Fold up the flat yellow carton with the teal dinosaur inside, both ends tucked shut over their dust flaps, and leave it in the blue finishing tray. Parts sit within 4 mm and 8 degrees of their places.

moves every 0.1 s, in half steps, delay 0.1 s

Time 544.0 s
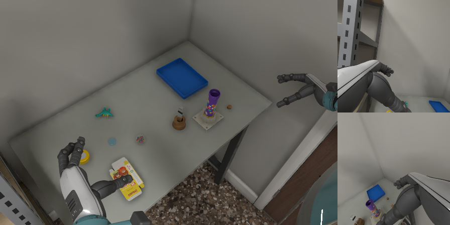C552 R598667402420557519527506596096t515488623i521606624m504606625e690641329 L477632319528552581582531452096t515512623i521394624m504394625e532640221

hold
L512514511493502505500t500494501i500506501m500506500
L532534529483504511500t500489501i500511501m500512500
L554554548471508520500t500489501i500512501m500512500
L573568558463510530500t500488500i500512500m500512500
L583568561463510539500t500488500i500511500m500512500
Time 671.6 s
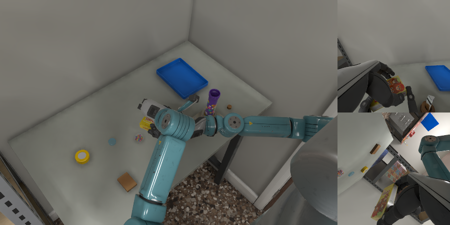C552 R507693388415498552448493415084t515493625i522597625m504587625e632691384 L506691396524583550589503454056t515480624i521404625m503415628e497685296

R499502463500496500500 L493500467
R497500462500496500500 L493500464
R499500463t500510502i499488502 L495500465
R501500473500496500500 L496500473
R502500481 L498500483
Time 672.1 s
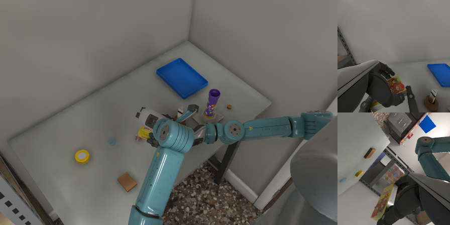C552 R506692380413498550450493414084t514493624i522597625m504587625e630689387 L505691387524583551589503454056t516480624i521405625m503415628e495688290

R500502490 L498500493
R501500496
L497500500
R501500498
hold
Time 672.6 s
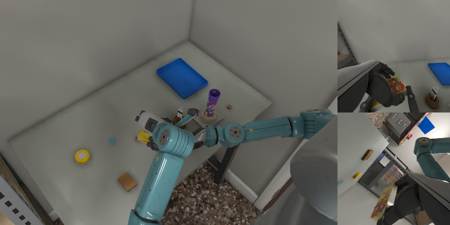C552 R506692377413498549451493413084t515493624i522597626m504587625e630688387 L504691384524583550589503454056t516480624i521405625m503415628e495688288

hold
Rt501510502i499489501 Lt499489498i500501500m501509499
Lt500499500i500501500m500501500
Lt500501500i500499500m500499500
Lt500501500i500497500m500498500
Lt500501500i500496500m500497500
Lt500501500i500496500m500497500
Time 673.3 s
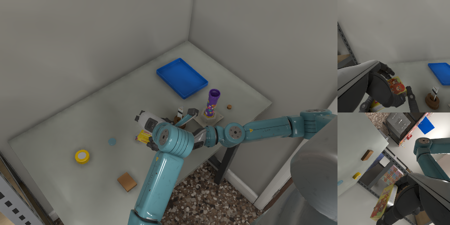C552 R506692377413498549452493413084t516493624i521596625m504587625e630689387 L504691385524583550589503454061t516483624i521403625m503413628e494688288

Lt500502500i500498500m500497500
Li500501500
Li500503500
Li500504500
Li500504500
Li500504500
Li500504500
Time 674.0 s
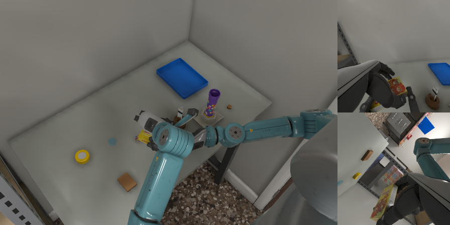C552 R506693377413498549452493413084t515493624i521596625m504587625e630688387 L504691385523583551589503454064t516486624i521405625m503410628e494688288

Li500504500
Li500505500
hold
hold
L498500499487502500500t499509500i500498500m501498499
L494500498473502499500t499510500m501499498e481462531
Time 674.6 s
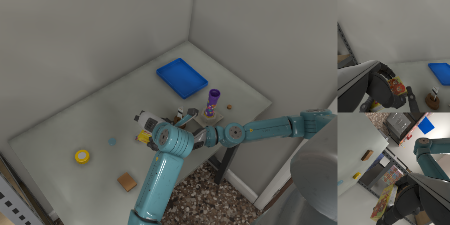C552 R506693377413498549452493413084t515493624i521596625m504587625e630688387 L504691384524584550589502454061t516486624i521412625m503410628e494688288

L494500498468502498500t499509500e471448536
L494502498467504499500m501501498e474444536
L492502497466504498500e479444537
L494500498466504498500e483444535
L494502498467504499500e487446533
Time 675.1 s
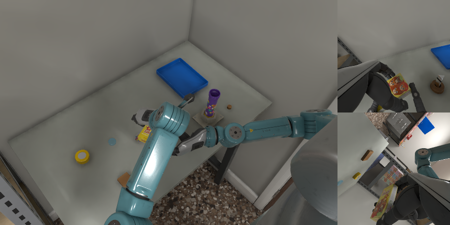C552 R506693377413498549452493413084t515493624i521596625m504587625e630688387 L503692383526594522587487453072t515496624i521409625m504410625e489676297

L494502498470502499500e492448529
L497500498481502498500
L498498499
L500500500500500500500
hold
hold
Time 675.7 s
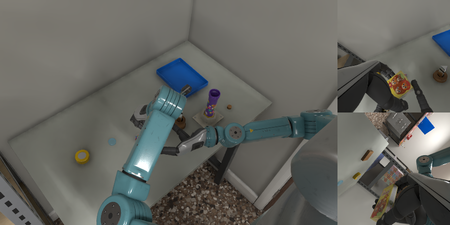C552 R506693377413498549452493413084t515493624i521596625m504587625e630689387 L502692382527596505586478454072t515496624i521409625m504410625e487666303

hold
hold
Lt500497500i500504500m500503500e496494499
L501500498t500491500i500510500m500508500
Lt500487500i500514500m500512500
Lt500488500i500513500m500512500
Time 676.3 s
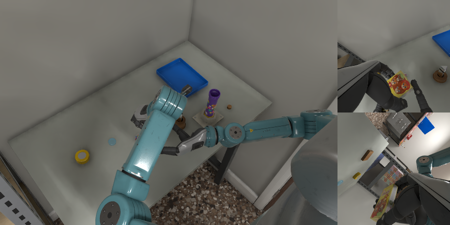C552 R506693377413498549452493413084t515493624i521596625m504587625e630689387 L502692382527596505586478454061t515491624i521416625m504415625e487665303

Lt500490500i500499500m500499500
Lt500495500i500504500m500501500
Lt500487498i500509499m500504499
Lt501481497i500516498m500509498
Lt501480496i500516498
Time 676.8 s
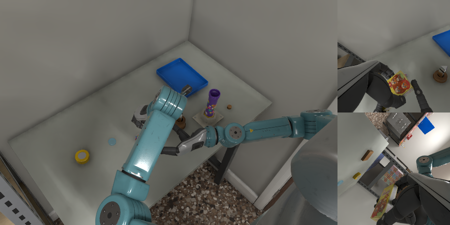C552 R506693377413498549452493413084t515493624i521596625m504587625e630689387 L502692382527596505586478454053t515486624i521418625m504417625e487665303

Lt501480496i500516498
Lt501479496
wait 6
Rt501514503i499487501m500499500
Rt501515503i499486501
Rt501517503i499484501m500497500
hold
hold
hold
Rt500508502i500492501 Lt500483498i499513499m500507499
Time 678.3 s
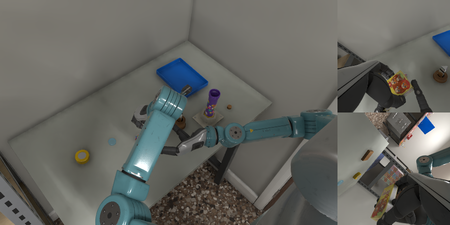C552 R506693377413498549451493413082t515493625i521597625m504584625e630688387 L502692382527596505586478454052t516485624i521419625m504418625e487665303

Rt500499500i500499500 Lt500486498i500511499m500506499
Ri500501500m500502500 Lt500488498i500510499m500505499
Rt501500500i500502500m500503500 Lt500489499
Rt501500500i500502500m500504500 Lt499490499i500509499m500504499
Rt500499499i500502500m500503500 Lt500491499
Rt500490496i500507499m500512500 Li500507500m500503500
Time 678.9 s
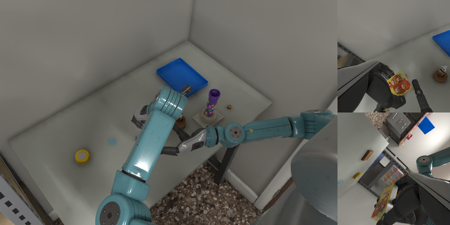C552 R506693377413498549451493413088t515490624i521599625m504587625e630688387 L502692382527596505586478454053t515486624i521419625m504418625e487665303

Rt500489494i500508497m500520499
Rt500492496m500519498 L500498500
Rt500499499 Lt501491499
Rt500503501m500504499
Rt500504503i500505498
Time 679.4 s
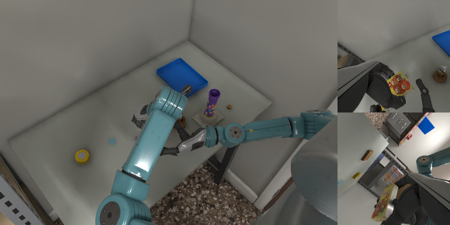C552 R506693377413498549452493413096t515481619i521605624m504608624e630689387 L502692382527596505586478454053t515487624i521419626m504418625e487665303

Rt500503502i500505497
Ri500505497
R509500495500500497500i500503498
R526498487498498496500i500502499
R545496479498498496500
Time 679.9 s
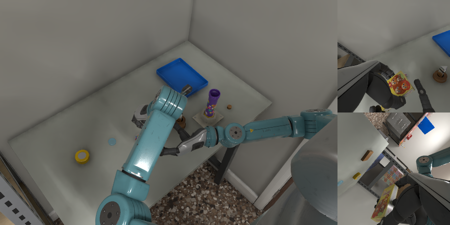C552 R507693377413499549452493413096t515485622i521606624m504609624e631687388 L502692382527596505586478454053t515487624i521419626m504418625e487665303

R561494472497496495500
R568492469495496493500
R566492468497496495500
R558494472497496495500 L500488500e490484503
R549496477 L500466500e484464508
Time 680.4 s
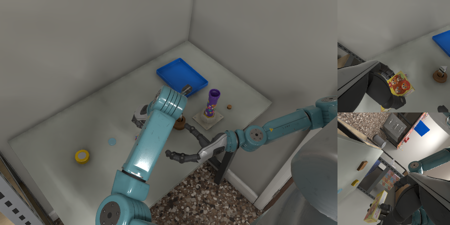C552 R522691369411505546454492412096t515485622i521604625m504609624e643679393 L502692382527596505586478454053t515487624i521419626m504418625e487665303

R531496484500498497500 L500450500e483452509
R513498493 L500446500e484448508
L500458500e488458506
L500480500
hold
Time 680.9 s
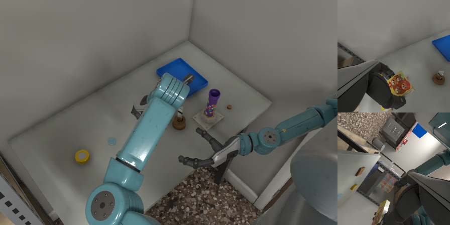C552 R529691366411507545455493411096t515485622i521604625m504609624e649676394 L502681382527596505586479454053t515487624i521419626m504418625e482654305

hold
R486492489500504500500 L502496501500500503500
R475484477500508500500 L503490500499500507500e498482503
R466478468500510500500 L503486500499500507500e495472503
R462478465500510500500 L503486500499500507500e496474505
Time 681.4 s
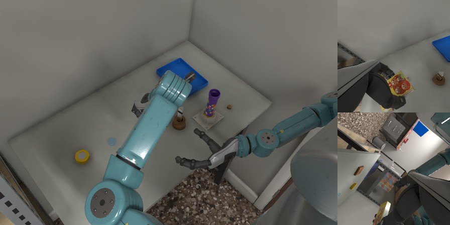C552 R526689364412507547452493412096t515485622i521604625m504609624e644676395 L502679382524597505587481454053t515487624i521419626m504418625e482652305

R465480467500510500500 L503488500499500507500e499478504
R473484473498508499500 L502490501499500507500e497480500
R486490486
hold
R500500500 L500500500
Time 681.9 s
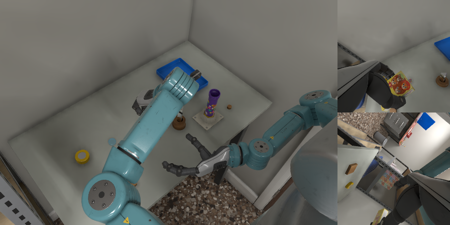C552 R519685357416508554446492416096t515485622i521604625m504609624e629678396 L502676382519598505588486454053t515487624i521419626m504418625e482647306

Lt502491499i499506499
hold
B501501495
B504502485
B507504474
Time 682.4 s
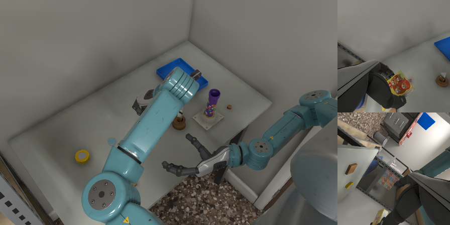C552 R519684357416508554445492417096t515485622i521604625m504609624e629678396 L503676382519598505588485454053t516487624i520419625m504418625e482647307

B510505464
B512506454
Lt500491500 B514507446
B516508439
B518509433
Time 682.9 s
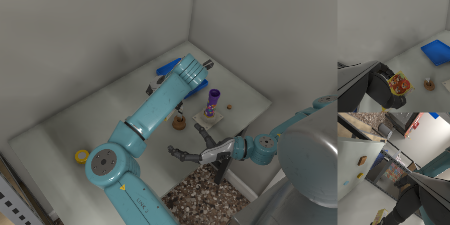C552 R525685370425508566434492426096t515485622i521605625m504609624e640678391 L513676397519598502580485441053t516487624i520419625m504418625e481647325

B519509428
B519509425
B520510423
Lt499491499 B521510422
B520510423
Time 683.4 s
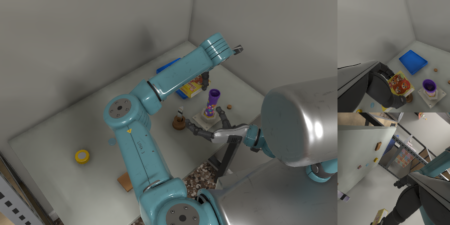C552 R542684390446508584416492447096t515485622i521605625m504609624e658678379 L537676419519598496560485422053t516487625i520419625m504418625e487647360

B519509426
B518509431
B517508436
B515508442
B513507450
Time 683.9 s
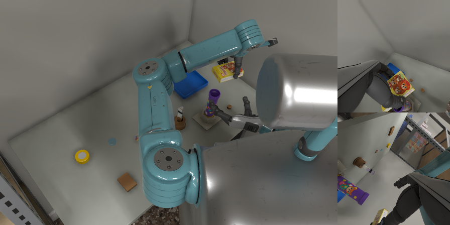C552 R563685405472508596404492472096t515485622i521605624m504609624e672678362 L567676434517598491536485408053t515487625i520419625m504418625e502647391

B511505459
B508504469
B505503479
B503502490
hold
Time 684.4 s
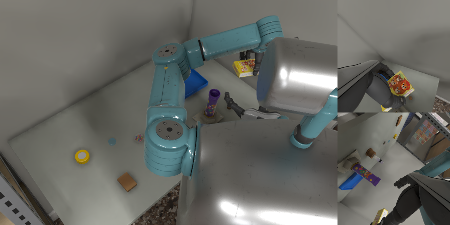C552 R575685410486508599401492486096t515485622i521605624m504609624e677678352 L583676438516598489523485404053t515487625i520419625m504418625e513647405

hold
hold
hold
hold
L496500503
